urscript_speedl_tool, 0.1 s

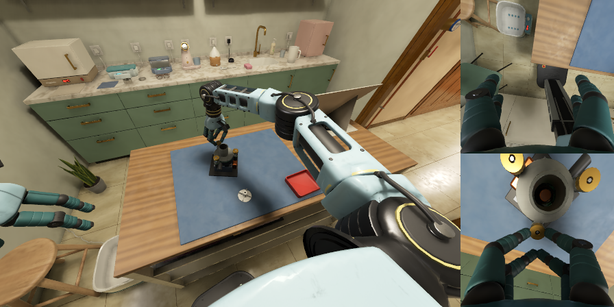R -64 466 527, 0 100 0, -77 0 -64, 18, tips 19 -16 131, 19 18 131, -19 6 127, -19 -6 127. L -329 290 81, 0 100 0, 88 0 47, 112, tips 19 66 131, 19 -66 131, -19 -66 131, -19 66 131. Base. Head -28 47. Camera 585, 0 73 69, 100 0 0

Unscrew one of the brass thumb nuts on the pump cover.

speedl(in_tool([0.012, 0.041, -0.003, -0.05, 0.05, -1.78]), a=5) # right
rq_move(248) # right
set_thumb([0.000, 0.000, 0.000]) # right
set_index([0.000, 0.000, 0.000]) # right
set_middle([0.000, 0.000, 0.000]) # right
set_ring([0.000, 0.000, 0.000]) # right
speedl(in_tool([0.000, 0.000, 0.000, 0.00, 0.00, 0.00]), a=5) # left
rq_move(0) # left
set_thumb([0.000, 0.000, 0.000]) # left
set_index([0.000, 0.000, 0.000]) # left
set_middle([0.000, 0.000, 0.000]) # left
set_ring([0.000, 0.000, 0.000]) # left
set_base([0.000, 0.000, 0.00])
set_head([0.00, 0.00])
